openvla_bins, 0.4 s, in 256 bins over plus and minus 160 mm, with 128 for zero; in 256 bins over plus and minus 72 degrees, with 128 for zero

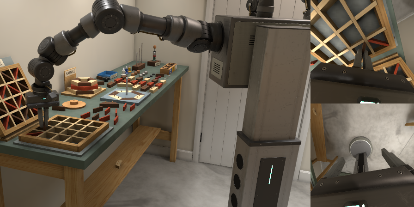R 489 -289 1644, -5 95 30, 98 -1 18, 110. L -418 74 1199, -8 93 35, -88 11 -47, 6. Base. Camera 505, 5 -95 -30

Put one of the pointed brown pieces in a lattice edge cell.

128 128 128 128 128 128 255 127 135 131 126 129 126 0 128 128 128
